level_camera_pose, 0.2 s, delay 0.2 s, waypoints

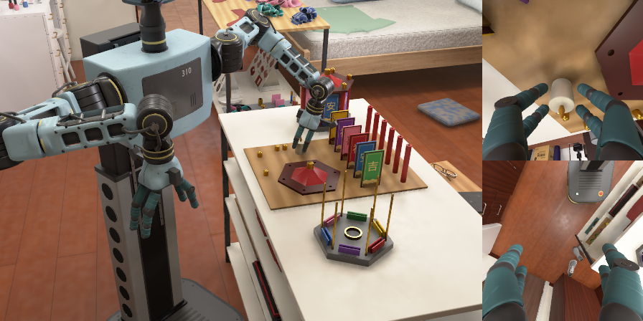R -166 665 903, 0 100 0, 68 0 74, 112, tips 19 -66 131, 19 66 131, -19 66 131, -19 -66 131. L 199 931 1669, -25 96 8, -31 0 -95, 41, tips 19 29 131, 19 -29 131, -19 -29 131, -19 29 131. Base. Camera 979, -1 51 86, 100 1 0
R459666476500600500568500574112t500500500i500500500m500500500r500500500 L550733667475596508469500405041t500500500i500500500m500500500r500500500 B500500500

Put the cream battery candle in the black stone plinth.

R458666476 L550733667475597507470500404042t500501500 B500500499
